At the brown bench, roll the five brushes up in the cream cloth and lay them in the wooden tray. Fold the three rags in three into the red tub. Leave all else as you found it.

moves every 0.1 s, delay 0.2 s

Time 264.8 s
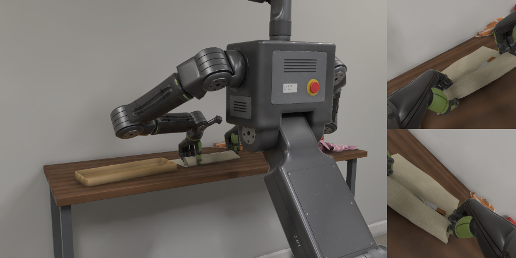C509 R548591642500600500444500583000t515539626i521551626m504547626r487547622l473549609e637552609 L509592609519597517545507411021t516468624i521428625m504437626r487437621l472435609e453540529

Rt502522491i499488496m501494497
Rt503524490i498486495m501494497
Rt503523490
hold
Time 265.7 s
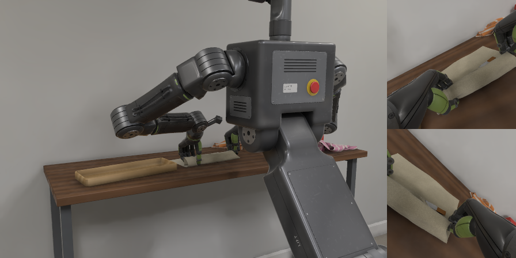C509 R548591642500600500444500583000t514542625i520551626m504546625r487547622l473549609e637551609 L509592609519597517545507411021t516468624i521428625m504437626r487437621l472435609e453540529

R499488500500500501500
R498488501
R497490503500499500500
R495493506500498500500
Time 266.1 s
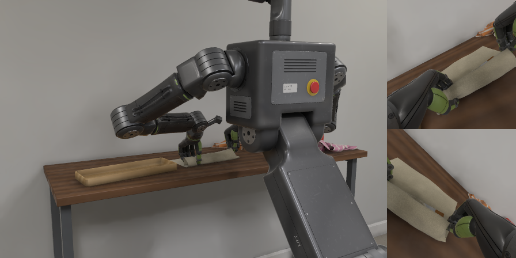C509 R547587643499600500444500583000t514541625i520551626m504546625r487547622l473549609e637550610 L509592609519597517545507411020t516468624i521428625m504436626r487437621l472435609e453540529

R494495507500498500500
R494497507500498500500
R496498505
hold
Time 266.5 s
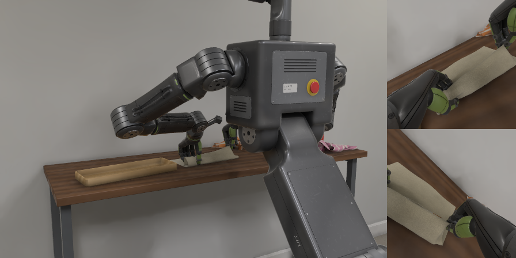C509 R545585645500600500441500581000t513541625i520551626m504546625r487547622l473549609e634549612 L509592609519597517545507411020t517468624i521428625m504437626r487437621l472435609e453540529

R499499500
hold
hold
R499499502500499500500
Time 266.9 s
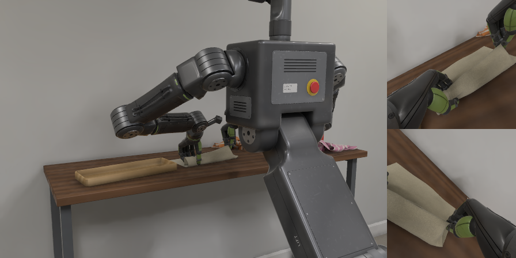C509 R544585646500600500441500581000t513541625i520551626m504546625r487547622l473549609e634549612 L509592609519597517545507411020t517468624i521428625m504436626r487437621l472435609e453540529

R498499505e499496504
R496500508500498500500
R496502509501498500500
R496503508501498500500
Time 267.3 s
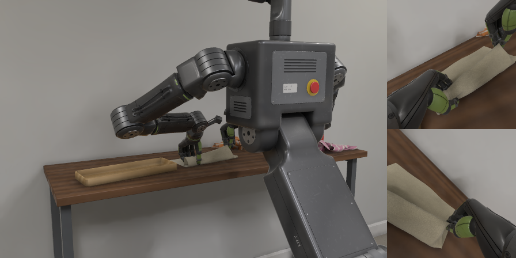C509 R543585649500600500439500580000t513542625i520551626m504546625r487547622l473549609e633548613 L509592609519597517545507411020t517468624i521428625m504437626r487437621l472435609e452541529

R497505506
R497508504
R499510502
R500509501
